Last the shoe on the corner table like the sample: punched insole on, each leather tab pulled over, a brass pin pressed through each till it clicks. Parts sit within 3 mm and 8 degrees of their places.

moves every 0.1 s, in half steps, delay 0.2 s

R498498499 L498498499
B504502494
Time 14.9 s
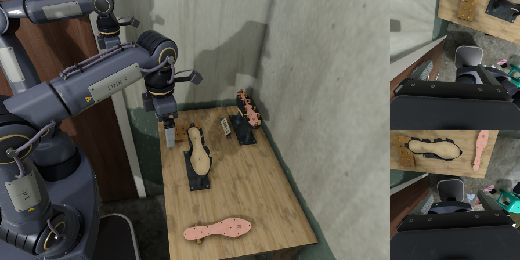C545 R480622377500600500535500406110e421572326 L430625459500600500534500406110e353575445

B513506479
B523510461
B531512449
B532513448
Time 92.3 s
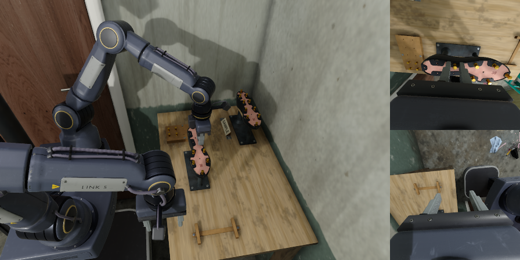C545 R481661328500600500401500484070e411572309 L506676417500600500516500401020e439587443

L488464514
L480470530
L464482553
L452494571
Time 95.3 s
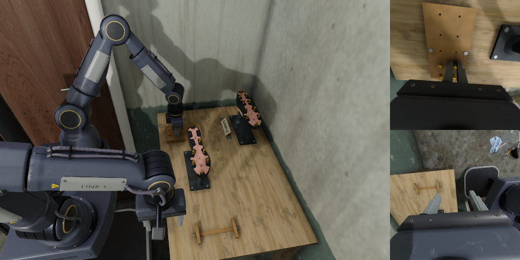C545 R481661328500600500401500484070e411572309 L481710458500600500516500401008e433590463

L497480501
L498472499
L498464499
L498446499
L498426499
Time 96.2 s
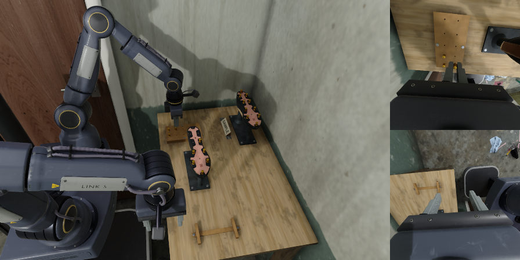C545 R481661328500600500401500484070e411572309 L481692458500600500516500401008e421582461

L526420445
L534436429
L538460419
L544476411
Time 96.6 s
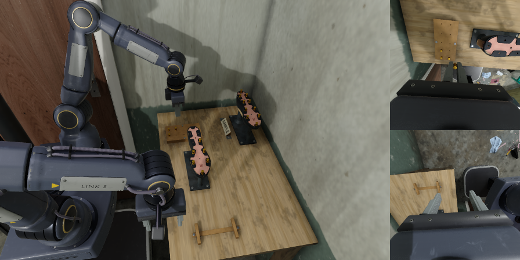C545 R481661328500600500401500484070e411572309 L484672450500600500516500401008e414578458

L547488406
L543496408
L536504423
L529510435
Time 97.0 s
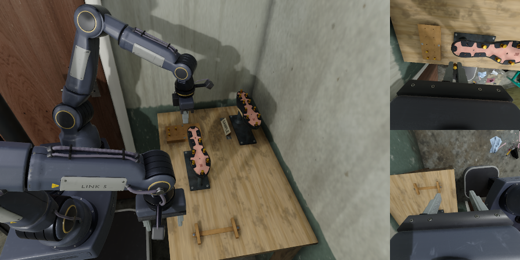C545 R481661328500600500401500484070e411572309 L493666431499600500516500401008e423580452

L518520459
L508528481
L502520494
hold
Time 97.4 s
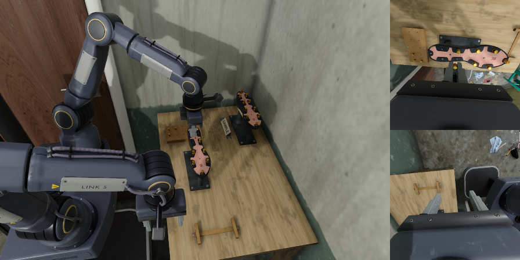C545 R481661328500600500401500484070e411572309 L499668417500600500516500401008e431582445

hold
hold
hold
L499504502
L499510502
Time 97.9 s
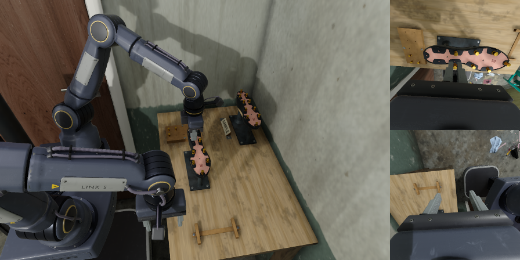C545 R481661328500600500401500484070e411572309 L500671416500600500516500401008e433583445

L497514501
L497514501
L497516501
L497518501
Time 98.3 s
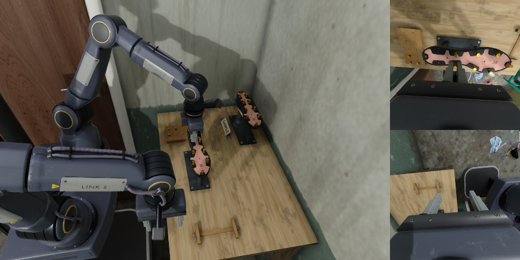C545 R481661328500600500401500484070e411572309 L500673416500600500516500401008e433584445

L497522501
L497524501
L497518501
L497518501
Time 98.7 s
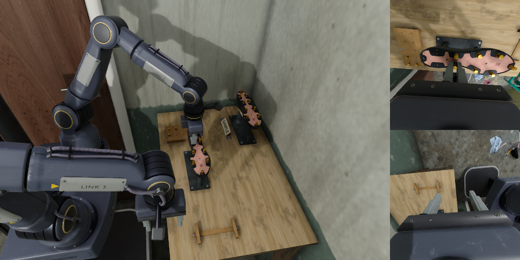C545 R481661328500600500401500484070e411572309 L500676416500600500516500401008e434584444

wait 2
L497508501
L497500501500500500512
L497498501
hold
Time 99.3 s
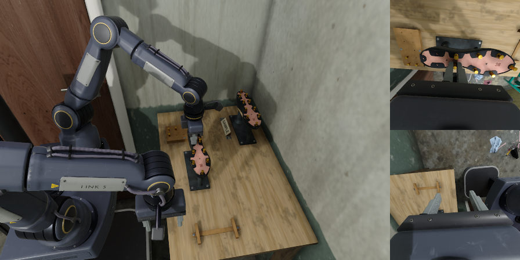C545 R481661328500600500401500484070e411572309 L500676416500600500516500401008e435584444

hold
L497494501
L497478501
L498464503
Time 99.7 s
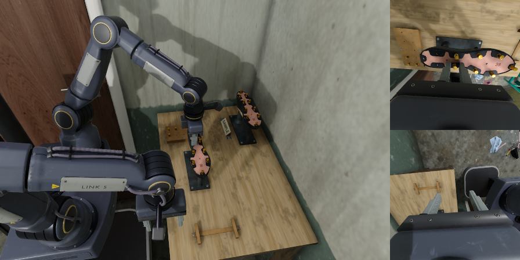C545 R481661328500600500401500484070e411572309 L500676416500600500516500401020e434584444

L490464518
L481472538
L471484565
L460494584
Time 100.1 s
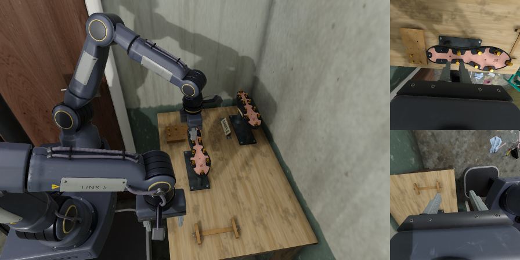C545 R481661328500600500401500484070e411572309 L499670419500600500516500401020e431582446

L454498597
L453500601
L453508601
L454518599
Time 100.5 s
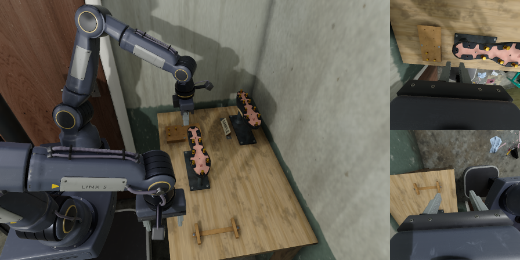C545 R481661328500600500401500484070e411572309 L492668435500600500516500401020e422580453

L457538592
L463558579
L471578560
L479596541
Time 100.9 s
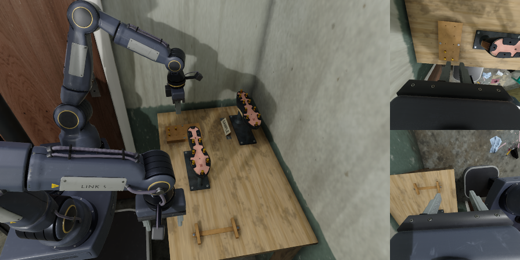C545 R481661328500600500401500484070e411572309 L482675458500600499516499401020e413579459

L489604524
L496600509
L496586502
L497566501
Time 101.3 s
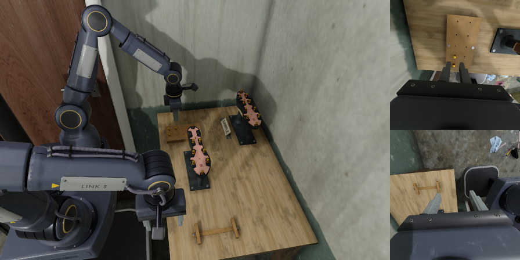C545 R481661328500600500401500484070e411572309 L479696467500600500516500401020e420583463

L498544499
L498530499
L498516499
hold
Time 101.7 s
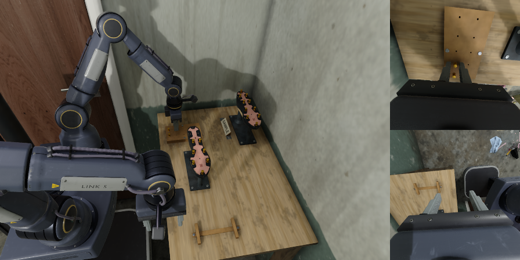C545 R481661328500600500401500484070e411572309 L479709467500600500516500401020e429589465

hold
L498498499500500500480
hold
hold
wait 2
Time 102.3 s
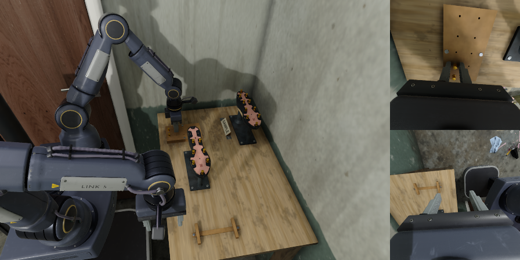C545 R481661328500600500401500484070e411572309 L479710467500600500516500401020e431590465

hold
hold
hold
L497488501
L497478501
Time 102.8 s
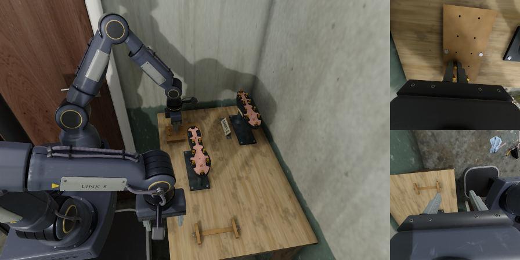C545 R481661328500600500401500484070e411572309 L479710467500600500516500401008e431590465

L498470499
L500464500
L498446499
L498426499
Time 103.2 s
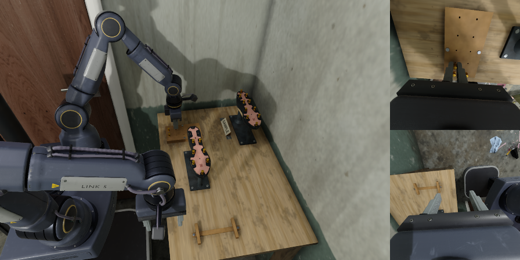C545 R481661328500600500401500484070e411572309 L479706467500600500516500401008e428588465

L501410496
L503402492
L512402482
L521404469
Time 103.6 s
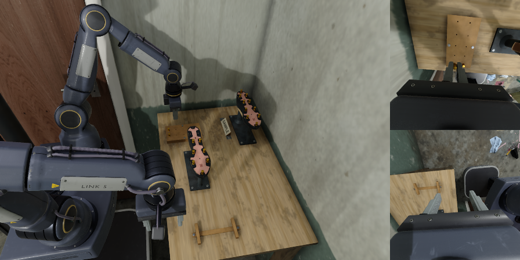C545 R481661328500600500401500484070e411572309 L479689466501600500516500401008e419582463

L532422449
L544438436
L553458422
L556476417e550512483
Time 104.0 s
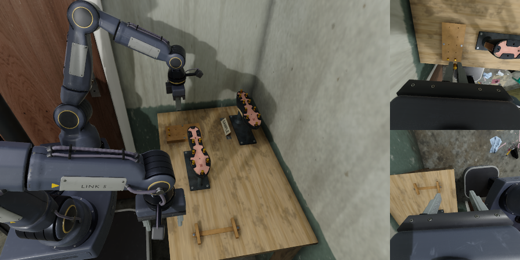C545 R481661328500600500401500484070e411572309 L485670458500600500516500401008e413579460

L557490416
L557496416
L551502426
L539510439
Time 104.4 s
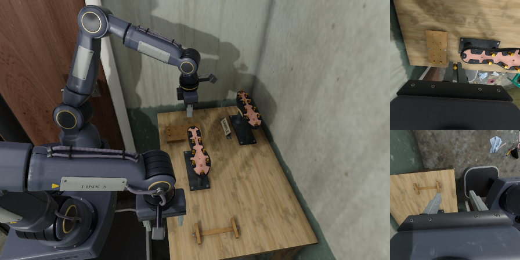C545 R481661328500600500401500484070e411572309 L497666440500600500517500401008e423581455

L523520463
L510528482
L502520497
L500506500
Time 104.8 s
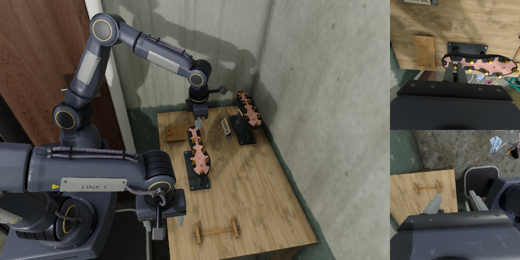C545 R481661328500600500401500484070e411572309 L504669428500600500517500401008e432584449

hold
hold
L497506501
L497512501
L497514501
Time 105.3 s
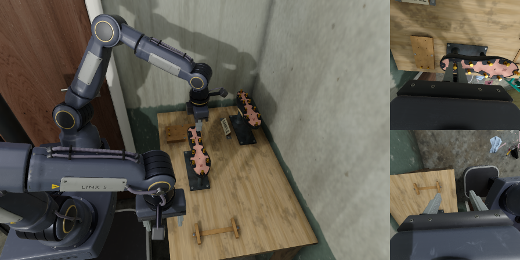C545 R481661328500600500401500484070e411572309 L504671428500600500517500401008e434585449

L497514501
L497516501
L500518500
L499522502
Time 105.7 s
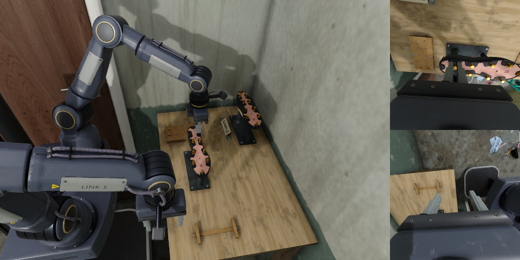C545 R481661328500600500401500484070e411572309 L504674428500600500516500401008e435585449

L497524501
L497520501
hold
hold
